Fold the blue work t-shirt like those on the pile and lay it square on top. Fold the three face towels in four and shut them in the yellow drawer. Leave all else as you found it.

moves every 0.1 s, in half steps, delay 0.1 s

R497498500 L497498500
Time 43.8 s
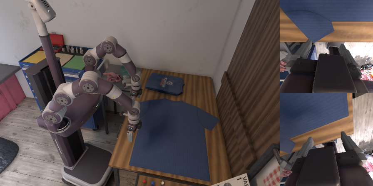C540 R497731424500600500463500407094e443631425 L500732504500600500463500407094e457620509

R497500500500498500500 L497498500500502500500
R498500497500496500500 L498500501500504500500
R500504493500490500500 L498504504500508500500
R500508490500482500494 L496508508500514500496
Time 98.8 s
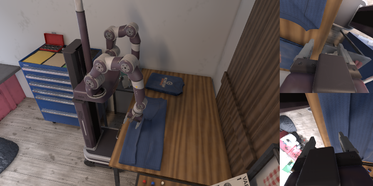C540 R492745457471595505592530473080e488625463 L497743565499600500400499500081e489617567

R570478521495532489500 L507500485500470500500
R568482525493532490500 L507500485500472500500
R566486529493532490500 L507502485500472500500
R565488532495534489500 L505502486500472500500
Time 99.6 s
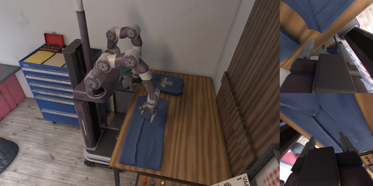C540 R522738469488599505570512430080e492623474 L500744559500600500410500457081e492618562

R547496547495534489500 L505504486500470500500
R542496551493534490500e503502520 L505504486500472500500e521504482
R537498555493532490497e501504522 L505504486499472498497e526504481
R535500559495530494500e503508520 L506504488499472498500e520504483
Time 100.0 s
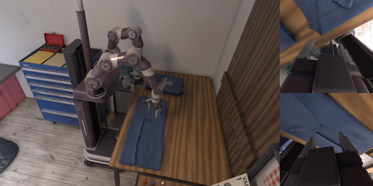C540 R533738480496600502550503413080e494624481 L502745555500600500422500438081e495618558

R530504562498528497496e505512521 L505506489500472500495e518506484
R529508568499528498500 L506508488500472500500
R532512571499528498496 L505510486500472500497
R533518575502528499500 L505512486500472500500
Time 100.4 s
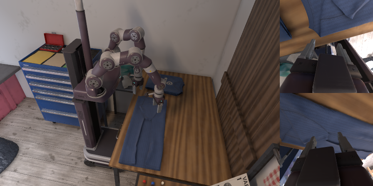C540 R541739493500600499529499404074e496628491 L504747552500600500438500422073e498620554

R532522578502528499497 L505512489499474498496
R533528582502528499500 L506514488499474498500
R535530586502528499496 L506516488500472500497
R536534587502526499500 L506518488500472500500
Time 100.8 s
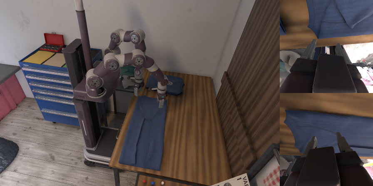C540 R549744511500600499507499400067e501638501 L506750549500600500456500410066e500623552

R534536587502526499500 L505518489500474500500
R528532576502522499500 L503514490500476500500
R524526560502518499497 L501510492499482498497
R515516541500512497500 L501508494499488498500
